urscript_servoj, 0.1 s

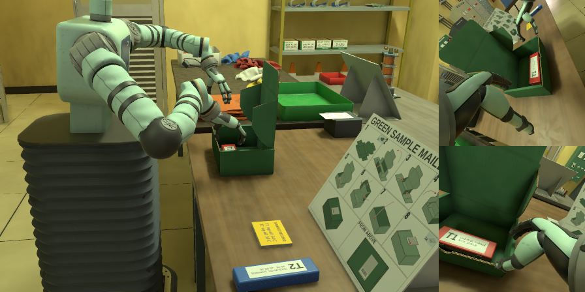R joints 42 52 -52 134 53 -95 127, 412 -101 118, 3 40 -92, 98 -18 -5, 57, tips 12 4 104, 18 74 105, 4 74 106. L joints 45 80 -44 134 87 -61 33, 395 192 172, 1 0 -100, -65 76 0, 81, tips 12 10 103, 18 -89 104, 4 -89 105. Torso joints 254. Base. Camera 298 -1347 564, 6 93 -35, 100 -7 0
servoj([0.7265, 0.9122, -0.9159, 2.3388, 0.9323, -1.6518, 2.2114]) # right
rq_move(74) # right
set_thumb([0.012, 0.004, 0.104]) # right
set_index([0.018, 0.074, 0.105]) # right
set_middle([0.004, 0.074, 0.106]) # right
servoj([0.7859, 1.3911, -0.7662, 2.3304, 1.5242, -1.0654, 0.5746]) # left
rq_move(0) # left
set_thumb([0.012, 0.010, 0.103]) # left
set_index([0.018, -0.089, 0.104]) # left
set_middle([0.004, -0.089, 0.105]) # left
set_torso([0.254])
set_base([0.000, 0.000, 0.0000])

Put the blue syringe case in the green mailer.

servoj([0.6404, 1.0326, -0.8789, 2.3709, 0.9558, -1.7090, 2.3125]) # right
rq_move(42) # right
set_thumb([0.012, -0.003, 0.104]) # right
set_index([0.018, 0.081, 0.105]) # right
set_middle([0.003, 0.081, 0.106]) # right
servoj([0.7884, 1.3916, -0.7658, 2.3297, 1.5272, -1.0670, 0.5744]) # left
set_middle([0.004, -0.090, 0.105]) # left
set_torso([0.253])
